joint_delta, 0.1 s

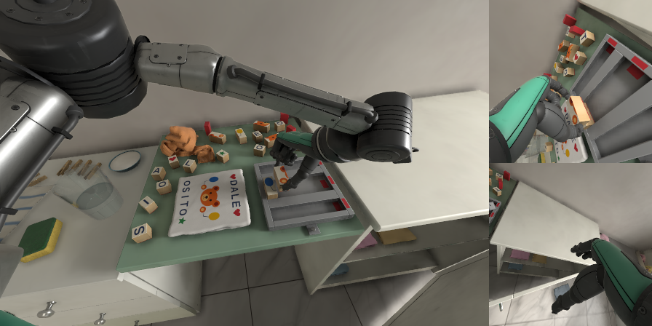R joints 75 129 -22 119 124 -77 10, 353 -408 312, 0 0 -100, 100 0 0, 96, tips 15 -12 123, 21 106 124, 4 106 125, -13 107 122, -28 104 102. L joints 128 7 -109 98 80 -106 97, 494 27 68, -16 43 -89, -93 -37 -1, 33, tips 15 -14 124, 15 -79 125, 7 -45 63, -10 -42 56, -22 -42 51. Torso joints 129. Base. Head 15 28. Camera 212 23 376, 68 22 -70, 24 -97 -7

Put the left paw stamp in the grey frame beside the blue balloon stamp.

L492499497495497505498485t501484498i501515498m500500500r500500500l501501500 B500500500
